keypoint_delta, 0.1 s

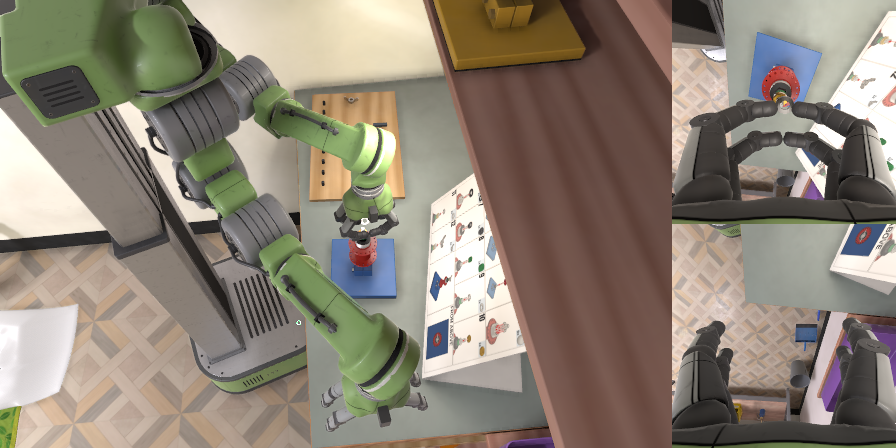R 20 800 165, 0 100 0, 98 0 20, 126, tips 18 -74 147, 18 74 147, -18 74 147, -18 -74 147. L 21 858 523, 0 100 1, 97 0 22, 13, tips 18 15 131, 18 -14 130, -18 -9 128, -18 7 128. Base. Camera 1062, -4 85 53, 100 5 0

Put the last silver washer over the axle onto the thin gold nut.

R500500500500500500500500500 L499502478489500496515500502t500497498i500504497m500500500r500500500 B500500500
